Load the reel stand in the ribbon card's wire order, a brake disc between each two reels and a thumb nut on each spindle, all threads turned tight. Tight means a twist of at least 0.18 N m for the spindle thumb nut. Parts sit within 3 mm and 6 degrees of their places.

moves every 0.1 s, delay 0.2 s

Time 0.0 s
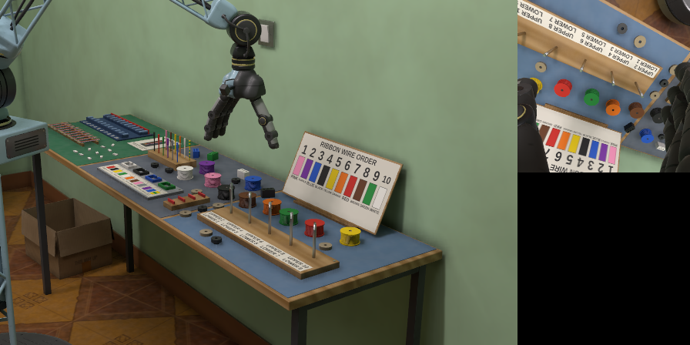C518 R488632737500600500416499554152t500408676i530590678m500590678r470590678e385510723

hold
B502500496
B506500486
B513500472
R500500499 B519499459
R500500499 B525499447
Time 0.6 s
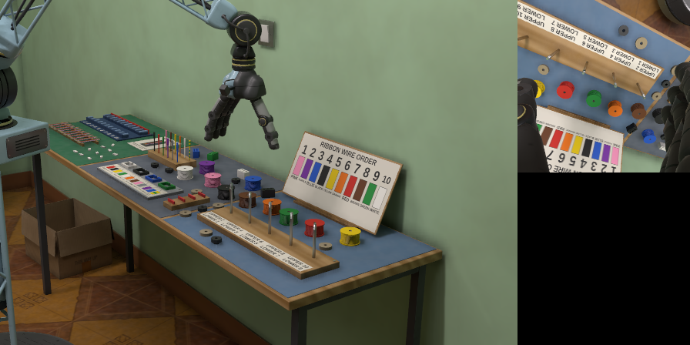C518 R488632735500600500416500555152t500408676i530590678m500590678r470590678e385510722

R500500498 B529498438
B532498432
B533498429
B534498429
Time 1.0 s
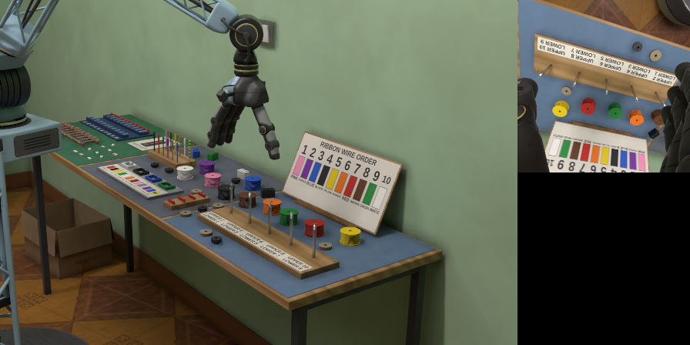C518 R490632712500600500427500568152t500408676i530590678m500590678r470590678e387510719

B533498431
B530498436
B526498444
B521499455
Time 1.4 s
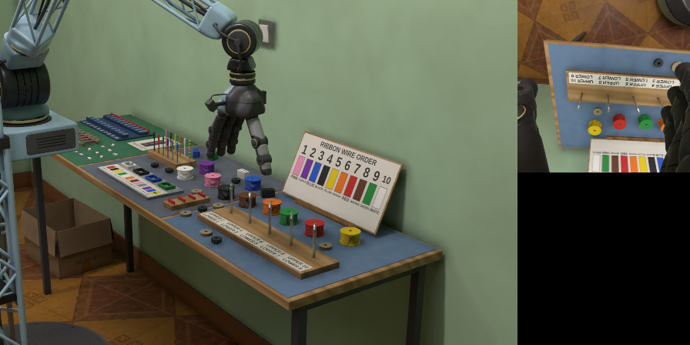C518 R488632686500600501442499582152t500408676i530590678m500590678r470590678e388510713

R500500501 B515499469
B508499482
R500499501
R500499502
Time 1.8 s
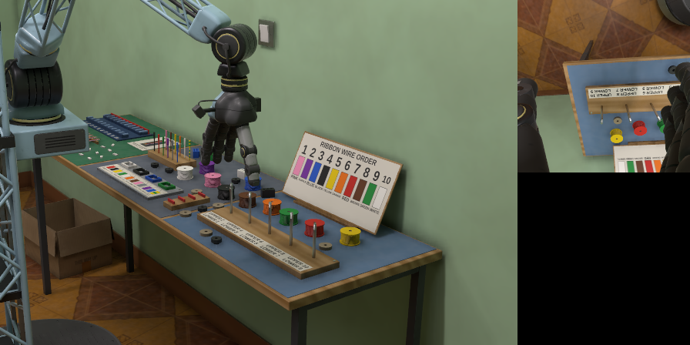C518 R484632671500600501453499588152t500408676i530590678m500590678r470590678e388510709

hold
hold
hold
R498503512t500503500i500497500m500497500r500497500 B500500500
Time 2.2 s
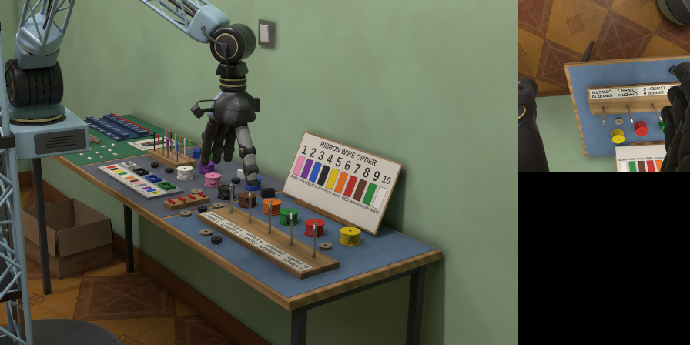C518 R484632671500600501453499588152t500408676i530590678m500590678r470590678e388510709

R497507526t500506500i500494500m500494500r500494500
R496511542t500509500i500491500m500491500r500491500
R494514552t500510500i500490500m500490500r500490500
R492516557t500510499i500490499m500490499r500490499
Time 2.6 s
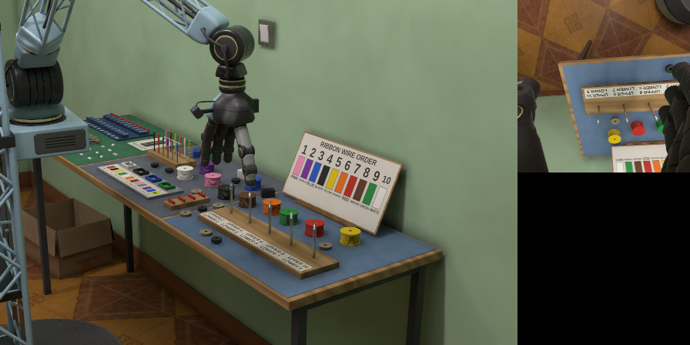C518 R483633675500600501453499588152t500411676i530587679m500587679r470587679e387509711

R493516559500501500500t500508499i500489499m500489499r500489499
R493516559501502500500t500507500i500490500m500490500r500490500
R493516559501503500500t500506500i500490500m500490500r500490500
R493516558501504500500t500507500i500489500m500489500r500489500
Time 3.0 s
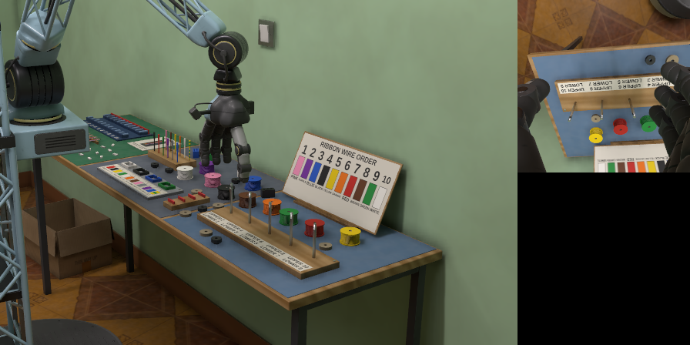C518 R480640702500600500454500589125t500423676i530572678m500572678r470572678e388503721

R493516559500504500500t500508500i500488500m500488500r500488500
R493517559500504500500t500508499i500488500m500488500r500488500
R493516559501504500500t500509499i500488500m500488500r500488500
R492516559501505500500t500509500i500489500m500489500r500489500
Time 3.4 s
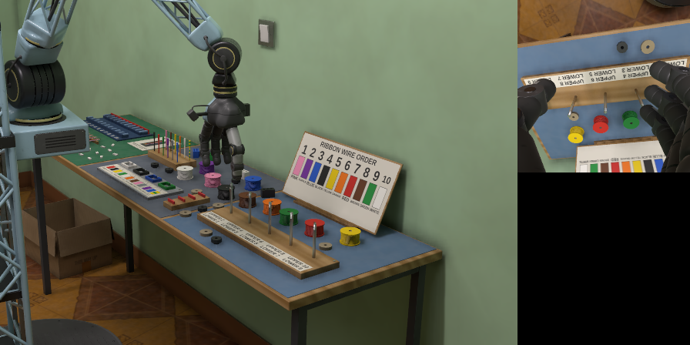C518 R477647726500600500459500591105t500431676i530559678m500559678r470559678e391500731

R493516559501505500500t500510500i500495500m500495500r500495500e513499519
R493516559501505500500t500510500i500496500m500496500r500496500
R493517559501505500500t500511500
R493517559501505500500t500499500i500499500m500499500r500499500
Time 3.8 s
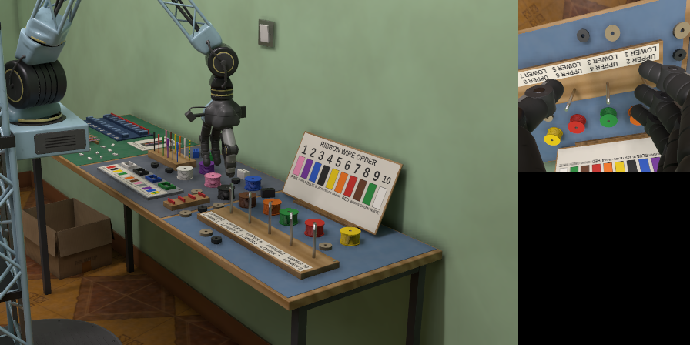C518 R474654751500600500466500594084t500441676i530548678m500548678r470548678e396498741

R493516560500505500500t500506500i500495500m500495500r500495500
R493516558500505500500t500501500i500499500m500499500r500499500
R493516559501505500500t500505500
R493517559501505500500t500502500i500501500m500501500r500501500
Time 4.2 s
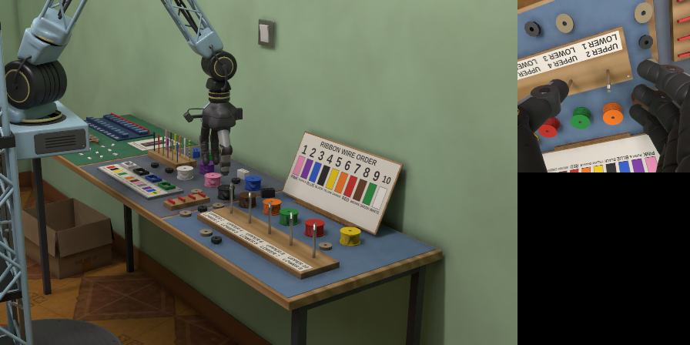C518 R471661776500600500473500596075t500446676i530545678m500545678r470545678e404499752

R492516559501505500500t500511499i500495500m500495500r500495500
R493516559500505500500t500501500i500501500m500501500r500501500
R493516559500505500500t500501500
R493517559501504500500
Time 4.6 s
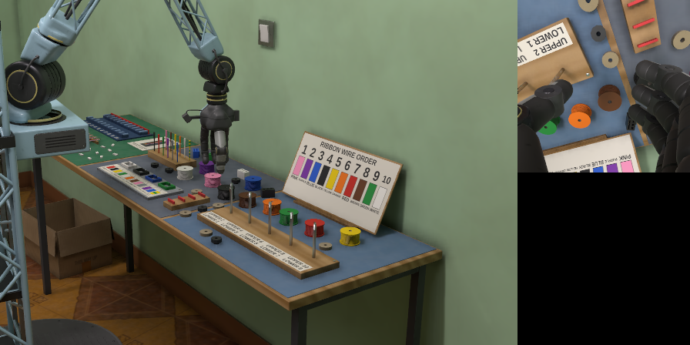C518 R468668801500600500481500598068t500452676i530544678m500544678r470544678e412501766

R493516559501503500500
R493517558501503500500
R493518559501503500500
R493519557
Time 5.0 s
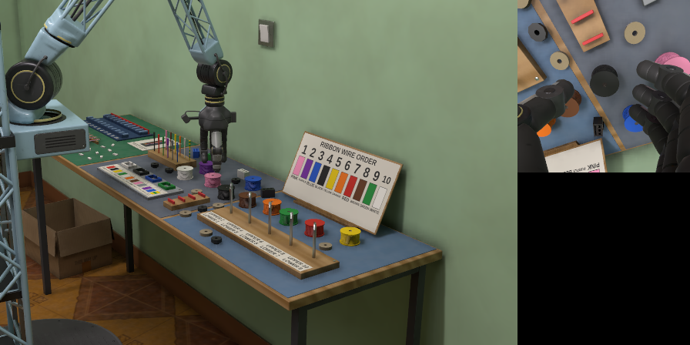C518 R465675825500600500487500599071t500452676i530546678m500546678r470546678e419506783

R493519553500501499500
R495518542500501499500
R496516529
R499510513
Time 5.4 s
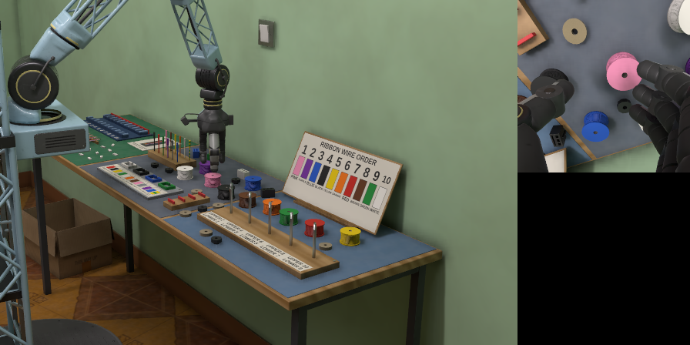C518 R461684848500600500490500599071t500452676i530546678m500546678r470546678e424513802

R499503504
hold
hold
R500516500t500502500i500498500m500498500r500498500
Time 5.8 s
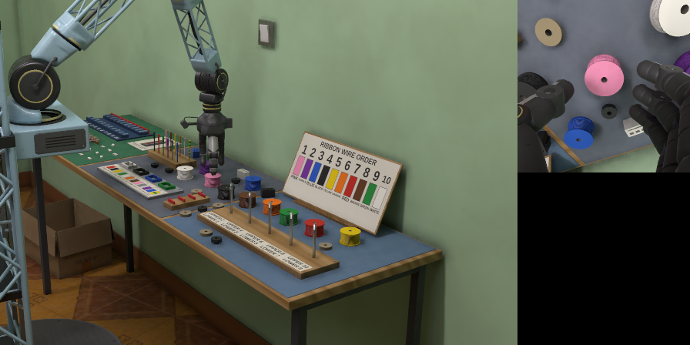C518 R461687854500600500490500600071t500452676i530546678m500546678r470546678e426517809

R500530500t500505500i500495500m500495500r500495500
R500531501t500509500i500491500m500491500r500491500
R500519500t500511500i500489500m500489500r500489500
R499508500t500512500i500488500m500488500r500488500
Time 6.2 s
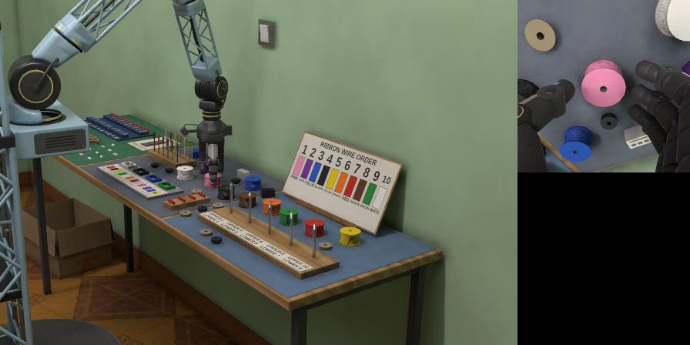C518 R461695854500600500490500600066t500454676i530543678m500543678r470543678e428521812

Rt500502500i500499500m500499500r500499500
Rt500506498i500499499m500498499r500499499
R500500499t500511497i500498499m500494498r500498499
Rt500514496i500494498m500491498r500494498
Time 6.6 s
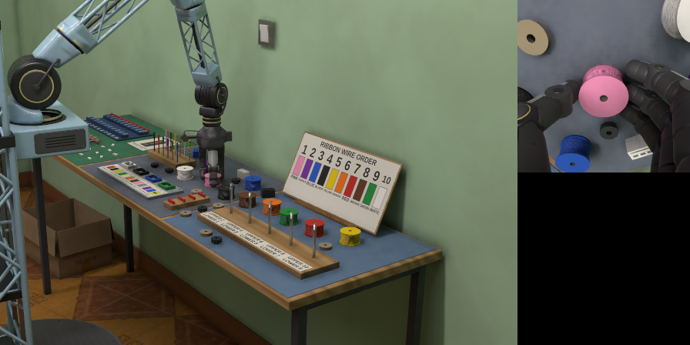C518 R461699854500600500490500600052t500462676i530534678m500537678r470534678e431524814

Ri500495499r500495499
Rt500513497i500494499m500487498r500494499
R500498499m500485498
R502490495i500496500m500484497r500496500
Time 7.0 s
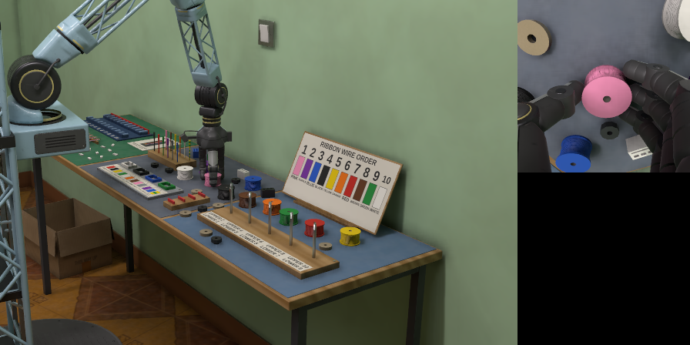C518 R461699854500600500490500600048t500467675i530530676m500538678r470530676e431524814

R504480488i500497500m500482497r500497500
R508471474t500511498m500481496
R512468460t500512498i500497500m500480496r500498500
R516469451
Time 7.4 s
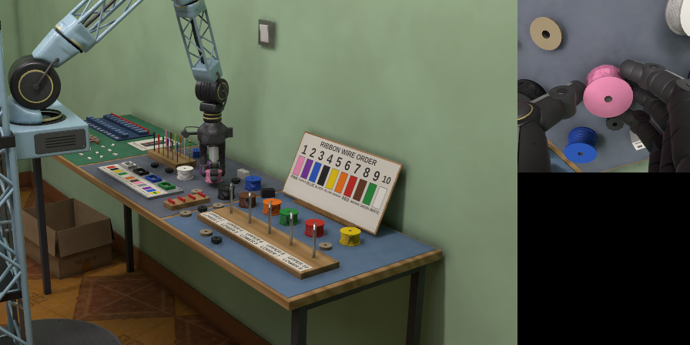C518 R462695852500600500490500599048t500468675i530526676m500539679r470526676e429521811

R517472447
R517474446
R517476445
R518477445t500512497m500483497
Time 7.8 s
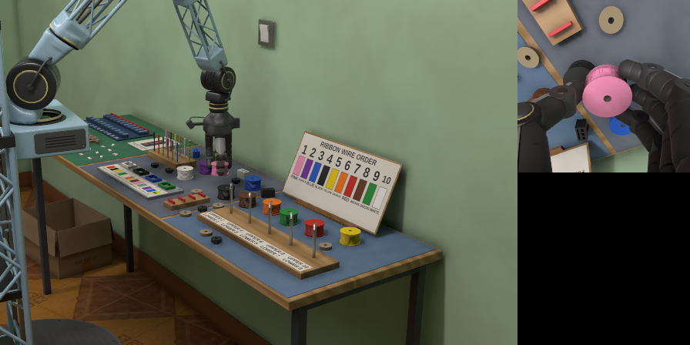C518 R468681830501600501490499599048t500467676i530525677m500538679r470524676e425512792

R518478445499501501500t500511497i500499500m500484497
R518478445
R518479445t500510497m500483496r500501500
R517481445m500482496
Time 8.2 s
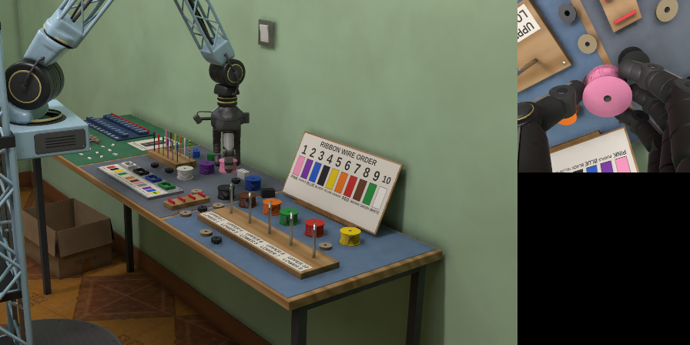C518 R475672810500600500490500600048t500467676i530525677m500539679r470524676e420507774

R517484448i500500499e489497467
R514490457t500509498
R510497468
R506500484t500511497i500499500r500499500
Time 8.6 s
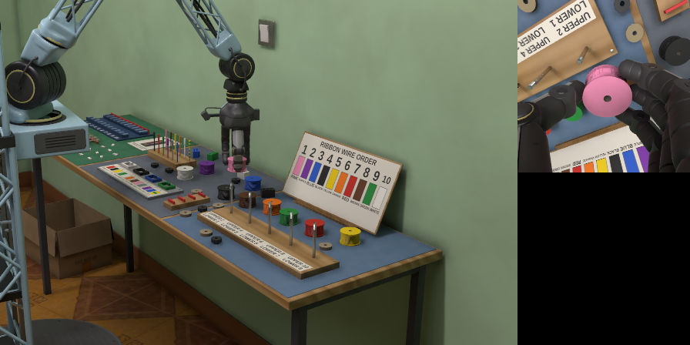C518 R483663785500600500491500600048t500467676i530525677m500538679r470525676e415504760

hold
R499499500t500512497m500481496
hold
R498501500500501499500t500511497
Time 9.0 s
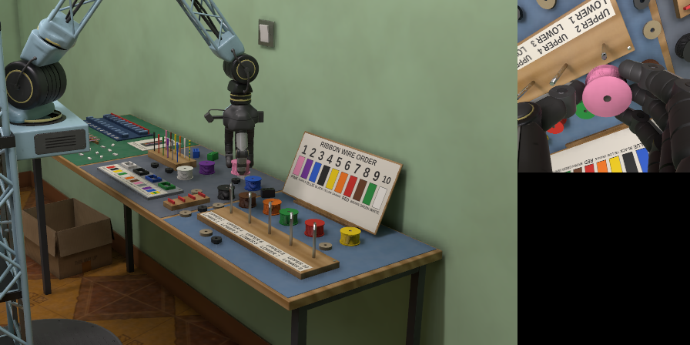C518 R485663779500600500491500600048t500467676i530525676m500538679r470525676e414505755

R487509497502500498500m500482496
R477517494503500498500
R481517494
R493513498501500499500
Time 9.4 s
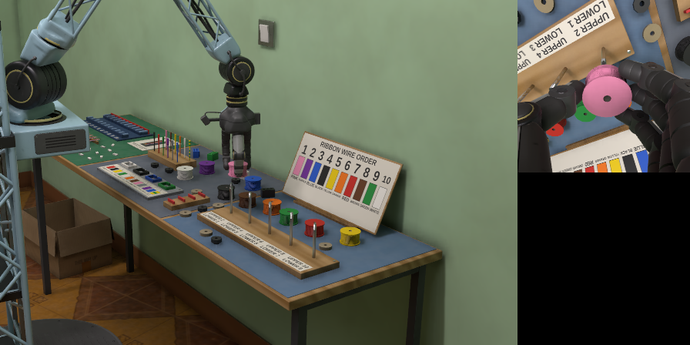C518 R482666778501600502491498600048t500467676i530525676m500538679r470524676e414505755

R500509501
R499507500t500510498
R500504500
R500502500
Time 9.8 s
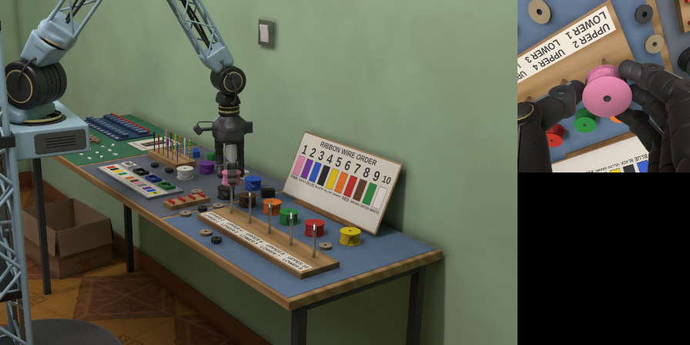C518 R479671777502600503491497600048t500467676i530525676m500538679r470524676e415506753

hold
hold
R500504500
R500508500
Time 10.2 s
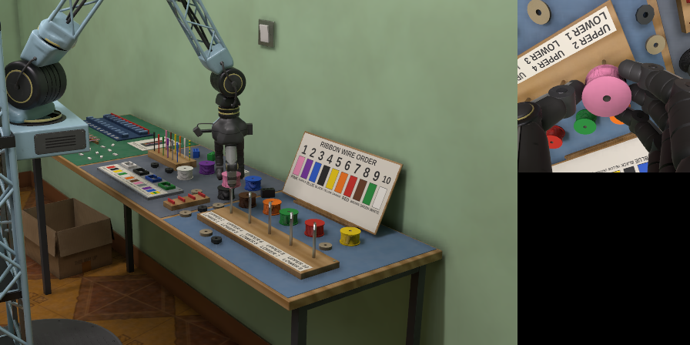C518 R479672777502600503491497600048t500467676i530525676m500538679r470524676e416506753

R500508500i500501500m500484496r500501500
R500505500t500510497
R500503500
R500506500
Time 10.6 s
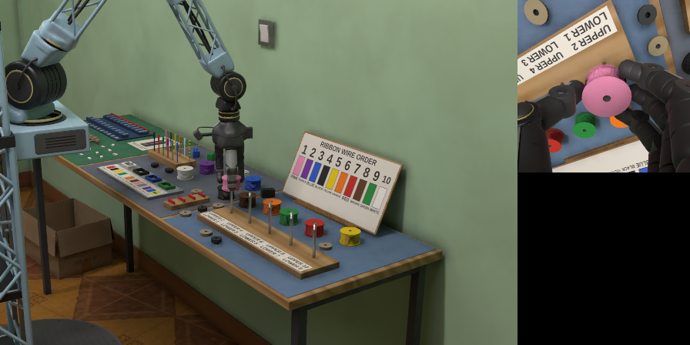C518 R479675777502600503491497600048t500467676i530525676m500538679r470524676e417508753

R500515501i500499500m500483496r500499500
R500525501t500511497
R500534500t500512497i500498500m500482496
R500537500r500499500
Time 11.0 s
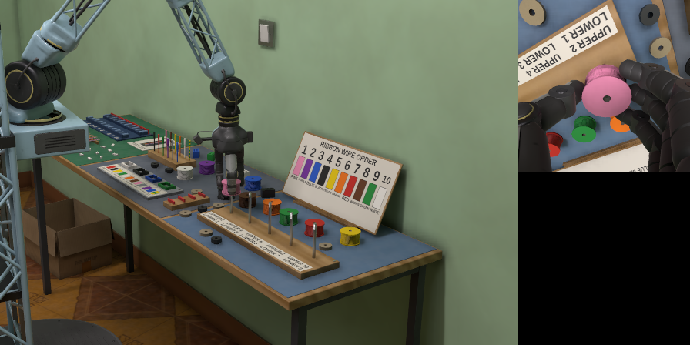C518 R479678777502600503491497600048t500467676i530526676m500538679r470525676e420510754

R500530500
R501519500
R500508500
Rt500511498m500483496
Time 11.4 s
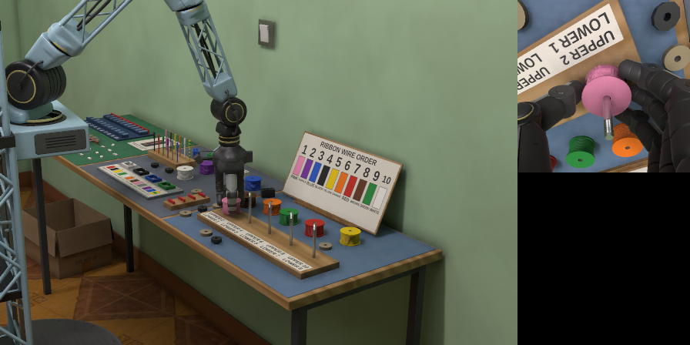C518 R478692777502600503491497600048t500467676i530525677m500538679r470524676e430518755

Rt500510498r500501500
hold
Rt500507498i500500499m500488497
Rt500503499i500501500m500496499r500499500
Rt500499500m500501500r500499500
R500501500501501500500r500501500
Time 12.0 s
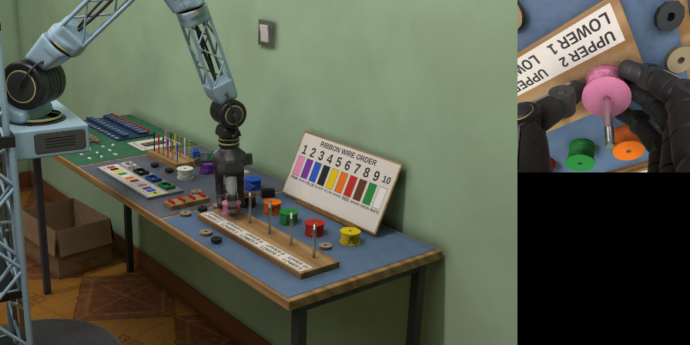C518 R479694777502600503491497600049t500466676i530525676m500538679r470525676e431519756

Rt500499500i500501500
Rt500499500i500502500m500501500r500502500
Rt500497500i500504500m500503500r500504500
Rt500493500i500510501m500507500r500510501
R500498500t500489500i500514501m500508500r500515501
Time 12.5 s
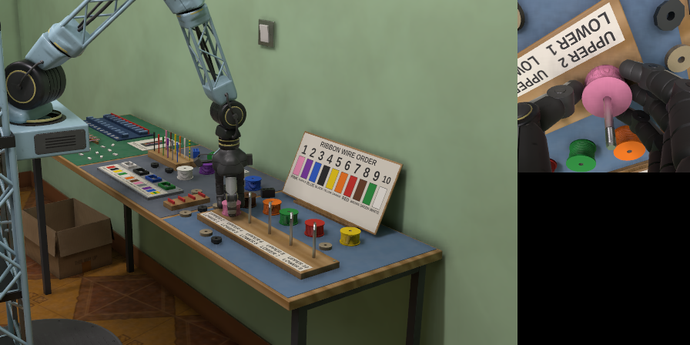C518 R479694777503600504492496600052t500465676i530526677m500540679r470525677e431520756

R500485501t500488500i500516501m500510499r500516501
R500469502t500492500m500506500r500512501
R501452506499503500500m500502500
R502443513499507501500i500503500m500499500
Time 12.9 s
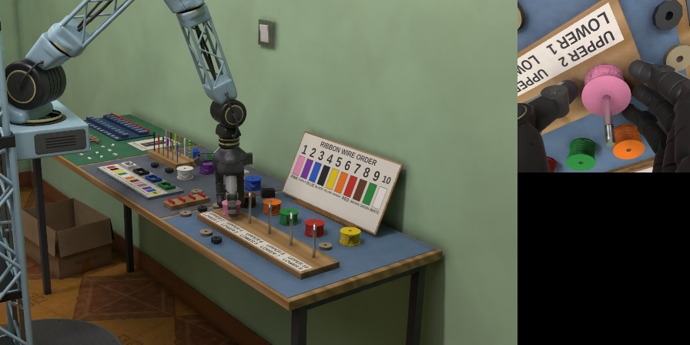C518 R479694777502600504492496600065t500458676i530536677m500546679r470536677e430518755

R506445528500511501500m500497500
R509455542500514501500m500497500r500501500
R512477552500516501500m500497500e498494529
R513496557499517501500e512505532
